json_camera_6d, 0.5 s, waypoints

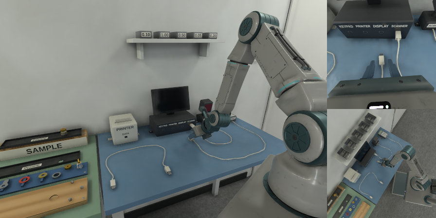R 163 142 920, -34 45 83, 87 -18 45, 38. Camera 503, 0 -93 -36
{"arm": {"position": [0.163, 0.142, 0.920], "rotation": [-0.352, -0.876, 0.330, 0.873, -0.180, 0.453], "gripper": 0.038}}

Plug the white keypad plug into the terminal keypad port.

{"arm": {"position": [0.154, 0.157, 0.944], "rotation": [-0.352, -0.876, 0.330, 0.873, -0.181, 0.453], "gripper": 0.038}}
